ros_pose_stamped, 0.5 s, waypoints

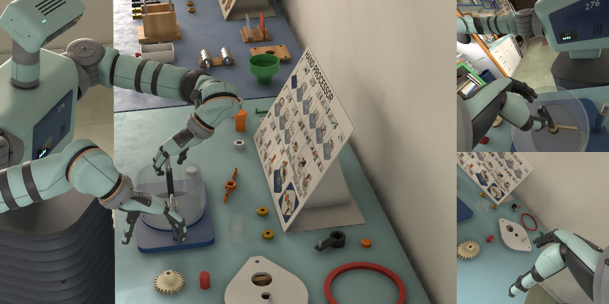R 541 -349 230, 0 0 -100, 91 42 0, 81, tips 13 -10 103, 18 89 104, 3 89 105. L 435 -15 150, -30 20 -93, 55 83 1, 40, tips 12 -13 104, 20 -65 105, 6 -66 105. Base. Camera 1019 -1280 1082, -28 79 -55, 95 31 -4
right_pose: {position: {x: 0.5413, y: -0.3489, z: 0.2301}, orientation: {x: -0.539, y: -0.842, z: 0.001, w: 0.001}}
right_gripper: {position: 0.0806}
right_thumb: {thumb_x: 0.0126, thumb_y: -0.0103, thumb_z: 0.1033}
right_index: {index_x: 0.0178, index_y: 0.0890, index_z: 0.1043}
right_middle: {middle_x: 0.0034, middle_y: 0.0895, middle_z: 0.1053}
left_pose: {position: {x: 0.4352, y: -0.0153, z: 0.1498}, orientation: {x: -0.283, y: -0.942, z: -0.056, w: 0.174}}
left_gripper: {position: 0.0404}
left_thumb: {thumb_x: 0.0122, thumb_y: -0.0128, thumb_z: 0.1044}
left_index: {index_x: 0.0198, index_y: -0.0654, index_z: 0.1053}
left_middle: {middle_x: 0.0058, middle_y: -0.0661, middle_z: 0.1053}
base: {forward: 0.0000, left: 0.0000, turn_left: 0.000}

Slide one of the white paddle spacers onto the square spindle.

right_pose: {position: {x: 0.5414, y: -0.3484, z: 0.2303}, orientation: {x: -0.539, y: -0.842, z: -0.001, w: 0.008}}
right_thumb: {thumb_x: 0.0126, thumb_y: -0.0102, thumb_z: 0.1033}
left_pose: {position: {x: 0.4404, y: 0.0093, z: 0.2146}, orientation: {x: -0.009, y: -0.983, z: -0.008, w: 0.182}}
left_gripper: {position: 0.0460}
left_thumb: {thumb_x: 0.0122, thumb_y: -0.0100, thumb_z: 0.1044}
left_index: {index_x: 0.0198, index_y: -0.0683, index_z: 0.1053}
left_middle: {middle_x: 0.0058, middle_y: -0.0691, middle_z: 0.1054}
base: {forward: 0.0001, left: 0.0000, turn_left: 0.000}
